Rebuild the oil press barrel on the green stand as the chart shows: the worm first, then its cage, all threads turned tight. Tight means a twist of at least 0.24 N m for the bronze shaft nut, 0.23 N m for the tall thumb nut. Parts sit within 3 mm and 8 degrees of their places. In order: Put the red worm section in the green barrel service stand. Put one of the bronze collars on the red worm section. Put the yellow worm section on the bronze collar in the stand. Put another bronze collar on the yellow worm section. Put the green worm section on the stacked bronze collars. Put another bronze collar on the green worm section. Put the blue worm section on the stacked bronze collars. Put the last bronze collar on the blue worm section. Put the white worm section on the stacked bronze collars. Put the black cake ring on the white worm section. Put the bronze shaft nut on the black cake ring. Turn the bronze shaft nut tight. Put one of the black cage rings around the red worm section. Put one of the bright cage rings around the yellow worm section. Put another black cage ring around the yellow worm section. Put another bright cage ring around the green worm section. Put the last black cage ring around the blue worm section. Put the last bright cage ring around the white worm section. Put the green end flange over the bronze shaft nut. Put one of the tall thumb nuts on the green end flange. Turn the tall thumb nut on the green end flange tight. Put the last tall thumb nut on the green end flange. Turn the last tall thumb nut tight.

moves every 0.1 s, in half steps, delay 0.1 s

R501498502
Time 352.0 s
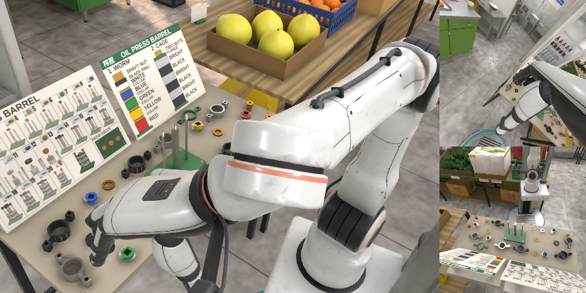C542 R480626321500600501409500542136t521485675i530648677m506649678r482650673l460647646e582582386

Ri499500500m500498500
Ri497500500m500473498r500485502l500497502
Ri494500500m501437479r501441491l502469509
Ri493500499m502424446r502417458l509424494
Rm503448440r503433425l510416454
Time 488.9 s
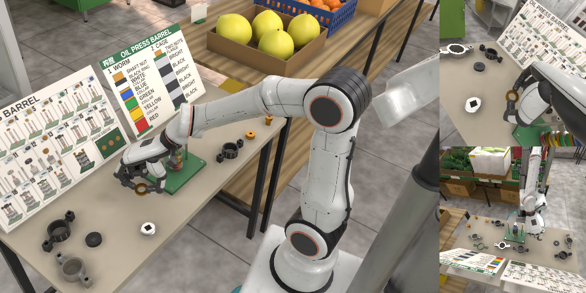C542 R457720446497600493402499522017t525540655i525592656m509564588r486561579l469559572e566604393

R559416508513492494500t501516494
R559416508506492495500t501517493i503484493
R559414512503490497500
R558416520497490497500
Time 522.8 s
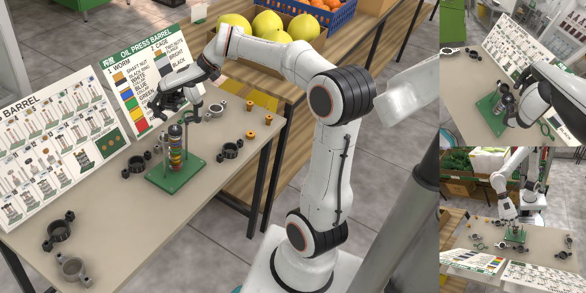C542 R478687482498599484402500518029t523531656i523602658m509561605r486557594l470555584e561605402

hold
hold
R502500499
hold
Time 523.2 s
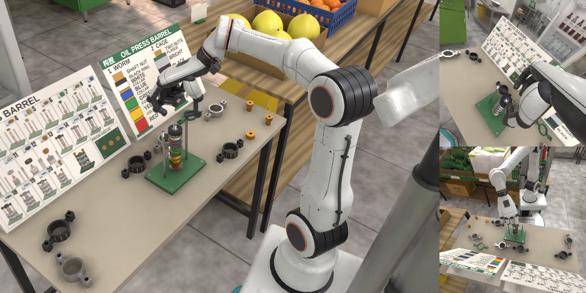C542 R478684482498599484402501518029t523531656i523602658m509561605r486557594l469555584e561605402

Rt500499502i499502503
Rt501492510i498512512
Rt501476519i497528519
Rt499463516i499537514
Rt499465506i501529504
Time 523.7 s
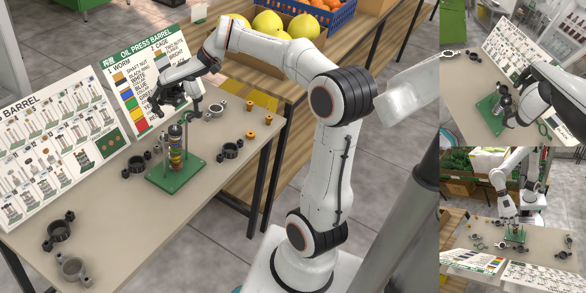C542 R478684482498599484402501518059t524513673i520626676m509561605r486557594l469555584e561605402

Rt499479500i502513499
Rt499492499i501505499
Rt499497500
hold
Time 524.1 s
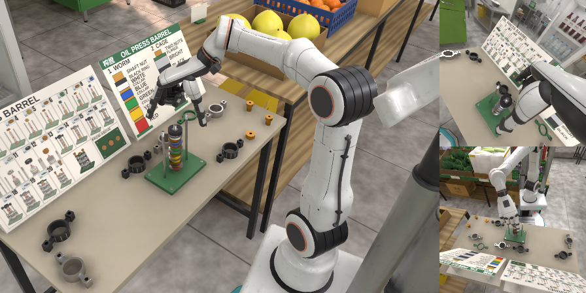C542 R478684482498599484402501518099t522485675i521648677m509561605r486557594l469555584e561605402

R504494500t500510501i500496501
R511484499t500515502i500491501
R524484500502500499500t500514501i500489500
R538496502i500490499
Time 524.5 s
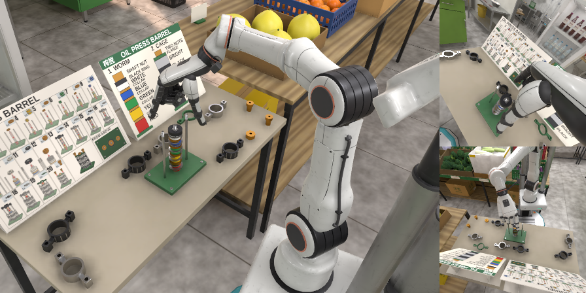C542 R479682482498599484402500518083t521495676i521638679m509561605r486557594l469555584e562605400

R552508502502498499500i500490499
R559516503i500488500
R565522503504498498500t500501498i500486500
R568524504504498498500t500508500i500486501
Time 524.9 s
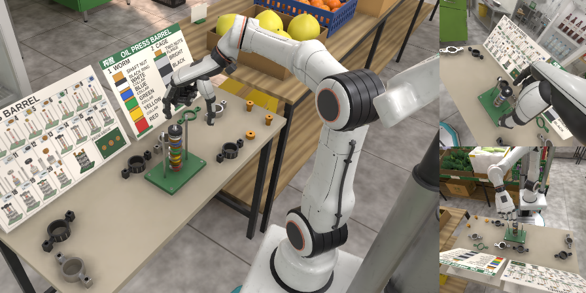C542 R490685483498599486401500517070t521501677i522623678m509561605r486557594l469555584e565604396

R570524503504498498500t500512500i500487500
R570524503t500512500i500488500
R570524503503496497500t500511500i500495500
R569524506503496497500t500511500i500495500
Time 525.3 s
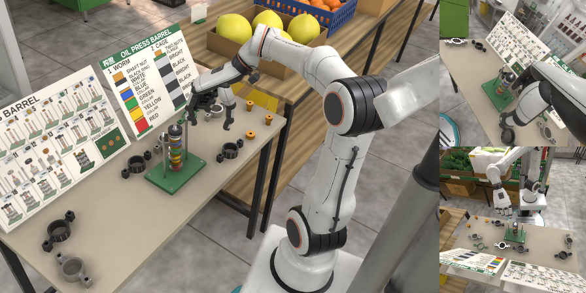C542 R505690483498599489401500516048t522514677i522606678m509561605r486557594l469555584e567604393

R569524506503498497500t500511500
R569526510503498497500t500511500
R565528516t500502500i500496500
R561530527502496499500t501509499i501488498m500500497r500500497l501501498
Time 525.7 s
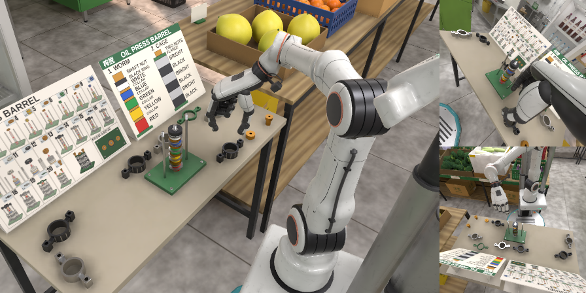C542 R520695485499600492401500514033t521528677i522603678m509561605r486557594l469555584e567604393

R556532536504496498500t500503500i499500500m500501500r500500501l501500500
R548534542t500507499i500497499m500501500r500500499l501500500
R540534548503498497500t499499501i499506501m500500502r500500501l500500501
R534532555t500499500
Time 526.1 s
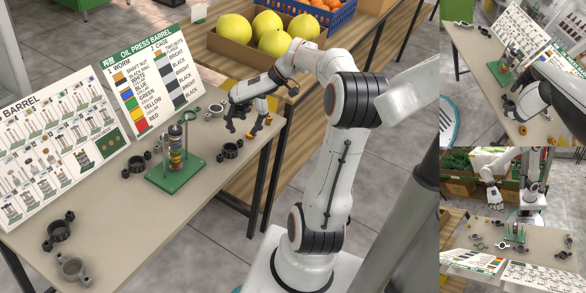C542 R532702493499600493401500512026t522533676i522598677m509562604r486557593l470555584e567605402

R527530558505498497500r500500501
R522530561t500499500
R518530562505498497500
R516530563506498499500
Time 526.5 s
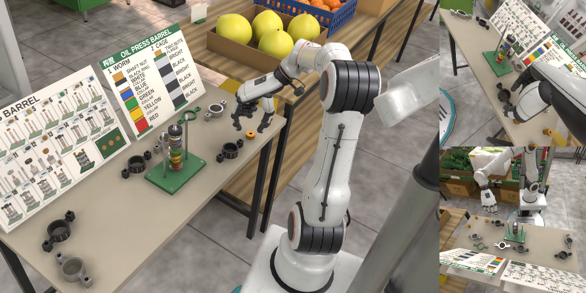C542 R538709506500600495401500511030t521531677i521602678m509562605r486557594l470556584e568608416

R515530561
R516534559504498500500
R515536555506498499500
R512536550
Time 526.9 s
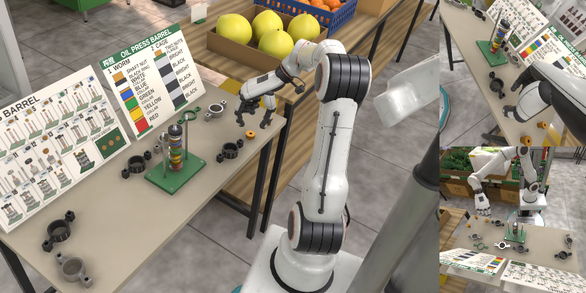C542 R542717519500600497400500509030t521531677i521602678m509562605r486557594l470556584e569613430

R508534536506500499500
R506534523
R504530514
R501526506
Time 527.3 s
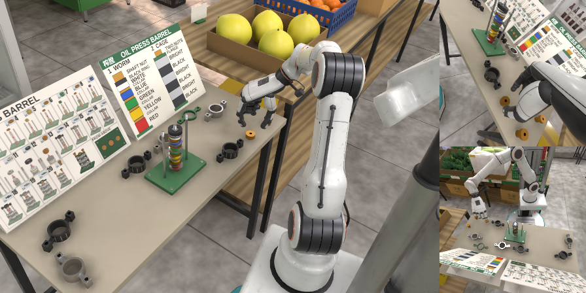C542 R544725527500600499400500508030t521531677i521602678m509562605r486557594l470556584e570616437

R500518500
R499508498
hold
R499500498
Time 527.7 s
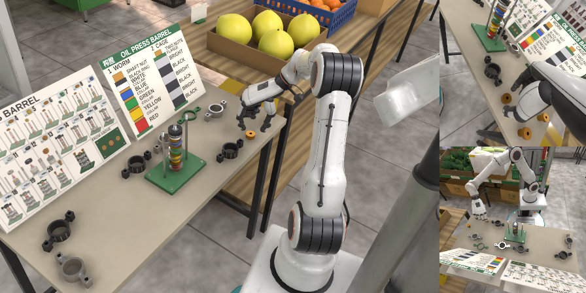C542 R544728527500600500400500509030t521531677i521602678m509562605r486557594l470556584e570617438

hold
hold
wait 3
R498498496
hold
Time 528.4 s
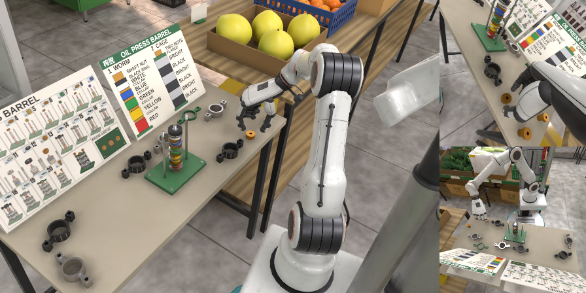C542 R544728527500600500400500509030t521531677i521602678m509562605r486557594l470556584e570617438

hold
hold
R495514498500498500500
R488532499
R490536498
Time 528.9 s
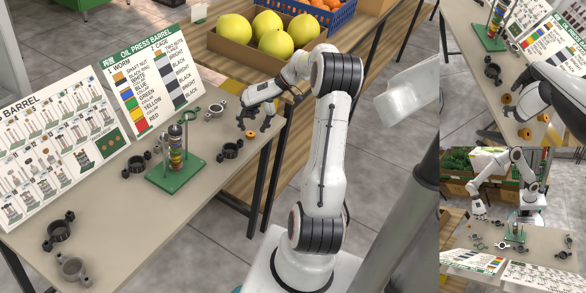C542 R543731527500600500400500508030t521531677i521602678m509562605r486557594l470556584e570618439

R497528497
R499514498
hold
hold
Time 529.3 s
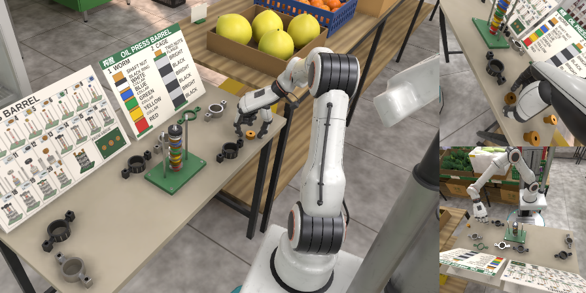C542 R542736527500600500400500508030t521531677i521602678m509562605r486557594l470556584e569619441

hold
R501498497t500503500i500497500
Rt500505500i500494500
Rt500505500
Rt500505500i500494500
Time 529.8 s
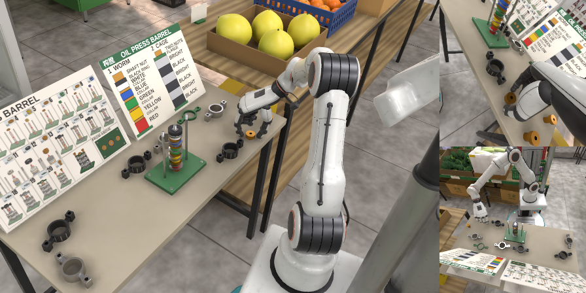C542 R542736527500600500400500508023t522535677i522597678m509562605r486557594l470556584e569619441

Rt500504500i500494500
Rt500504500i500494500
Rt500499500i500494500
Rt500505499i500494498
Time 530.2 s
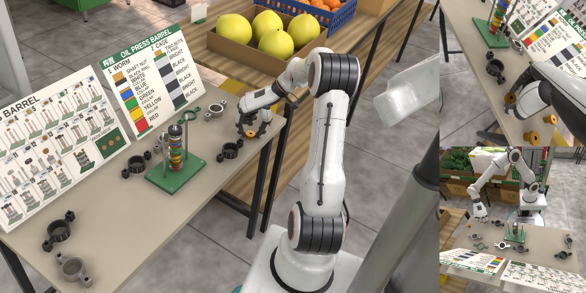C542 R542736527500600500400500508018t522538677i522592679m509562605r486557594l470556584e569619441

Rt501515496i502485495m500500496r500501496l500500497
Rt502526493i504477492m500499495r500500496l501500496
Rt503529491i504476491m500500495r500500496l501501496
Ri504475492m500500495r500500496l501501496
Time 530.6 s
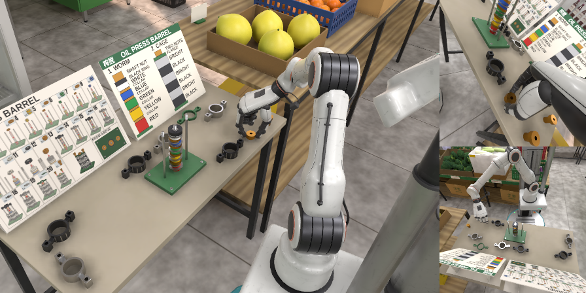C542 R542736527500600500400500508015t520539676i522589678m509561601r486557590l470556581e569619441

Rt504527492m500500495r500500496
Rm500500496r500501496l500501497
R499494498i504474491m500500496r500501496l500501497
R499480498t505527492m500500496r499501496l500501497
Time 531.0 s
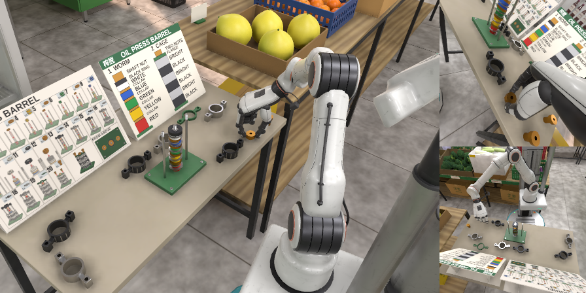C542 R542736527500600500400500508014t520540676i522590678m509562596r486558585l470557577e569619441

R498464496m500500496r499501496l500501497
R493446490m500501497l500501497
R483436482m500501497r500502498l500501498
R468428464
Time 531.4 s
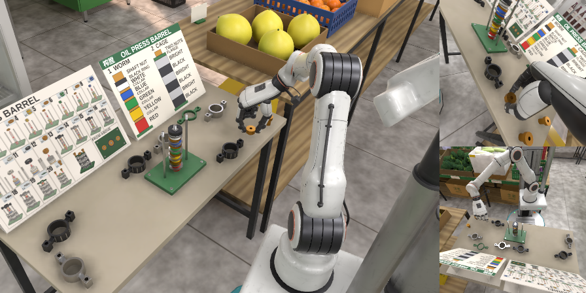C542 R540726526500600501400500508015t520540676i523590678m510563590r486559581l469559573e569615435

R454428449500502500500m500501499r500502499
R445432439
R442434437
R439436436
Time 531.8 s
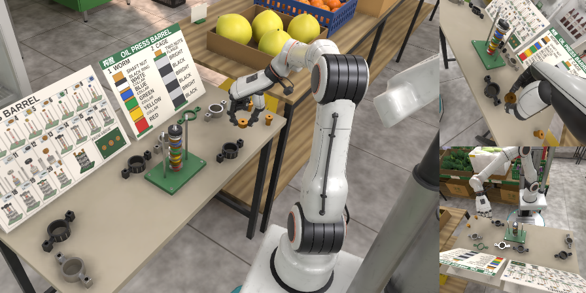C542 R529711514501600501400501509015t520540676i523590678m510563589r486561580l469559572e566608419

R439436436t506527492
R441436435496502502500
R441434435
R438434434
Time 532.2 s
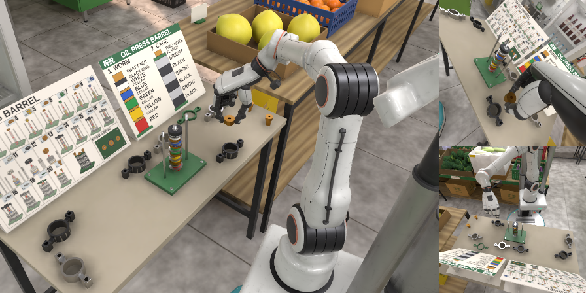C542 R516697500501600501401500510015t521540676i523590678m510563589r486561580l469559572e565605403

R438436434
R436440437498502501500
R431442442
R422452450
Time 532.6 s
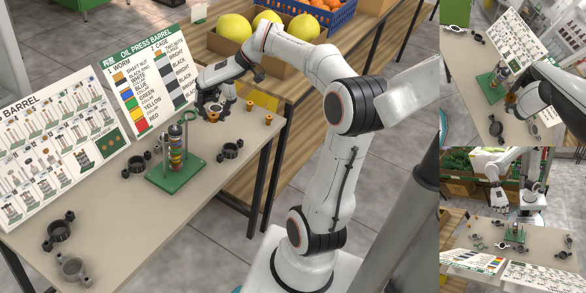C542 R501684487501600501401501511015t521540676i523590678m510563589r486561580l469559572e567604391

R413464461
R415482473
R423492485499502503500
R440502495
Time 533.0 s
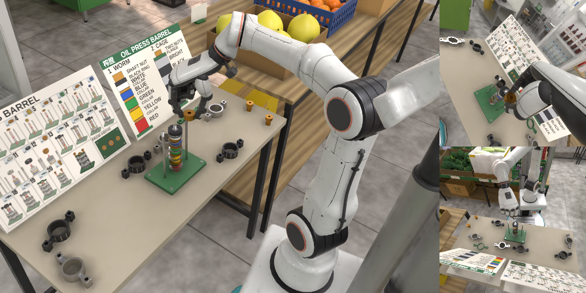C542 R483679481502600500401502511015t521540676i523590678m510563589r486561580l469559572e566604393

R455502499
R476502500
R490500502
R498500501
